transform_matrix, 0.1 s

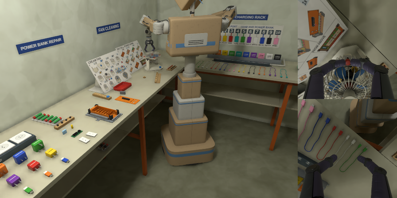R 310 -280 1047, 0 0 -100, 1 100 0, 52, tips 0 -35 146, 0 34 147. L 506 304 1001, 1 -3 -100, 14 -99 3, 10, tips 0 15 130, 0 -12 130. Base. Camera -1759 583 1587, 89 -10 -46, -13 -99 -4
right matrix: -1.000 0.010 -0.002 0.310 0.010 1.000 -0.002 -0.280 0.002 -0.003 -1.000 1.047; gripper: 0.052; thumb: 0.000 -0.035 0.146; index: 0.000 0.034 0.147
left matrix: 0.990 0.141 0.013 0.506 0.141 -0.990 -0.026 0.304 0.010 0.028 -1.000 1.001; gripper: 0.010; thumb: 0.000 0.015 0.130; index: 0.000 -0.012 0.130
base: 0.000 0.000 0.000

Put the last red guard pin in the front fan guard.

right matrix: -1.000 0.010 -0.002 0.310 0.010 1.000 -0.002 -0.280 0.002 -0.002 -1.000 1.047; thumb: 0.000 -0.034 0.146
left matrix: 0.990 0.141 0.013 0.505 0.141 -0.990 -0.026 0.304 0.010 0.028 -1.000 1.000; gripper: 0.000; thumb: 0.000 0.012 0.130; index: 0.000 -0.008 0.128
base: 0.000 0.000 -0.001
